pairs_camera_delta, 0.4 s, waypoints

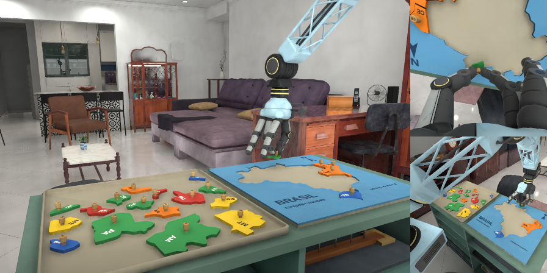R 244 42 1107, -3 99 15, -77 7 -63, 6, tips 0 -16 175, 30 99 175, 0 13 177, -30 103 173. Base. Camera 326, -1 -98 -19

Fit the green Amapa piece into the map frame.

position x=+20 y=+5 z=+10 rotation rx=+0.4 ry=-6.8 rz=-1.6 grip=-6 thumb thumb_x=+0 thumb_y=+9 thumb_z=-3 index index_x=+0 index_y=+0 index_z=+0 middle middle_x=+0 middle_y=-15 middle_z=-6 ring ring_x=+0 ring_y=+6 ring_z=-4 | base forward=+0 left=+0 turn_left=+0.0
